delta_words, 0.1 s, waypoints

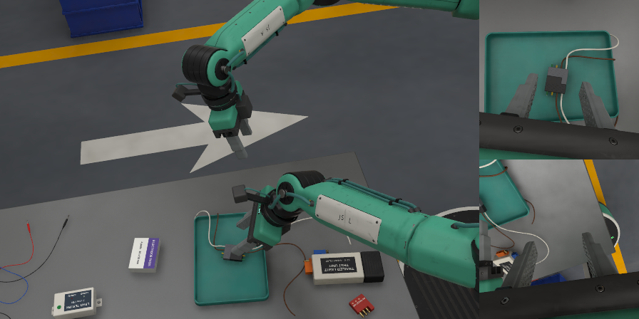R -53 869 797, 26 96 -4, 15 0 99, 56. L -65 965 625, -58 81 9, 16 0 99, 52. Camera 1843, -5 76 65, 100 7 0

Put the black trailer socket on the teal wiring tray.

R left 1 tipaway 0 open 1 L up 31 tipaway 0
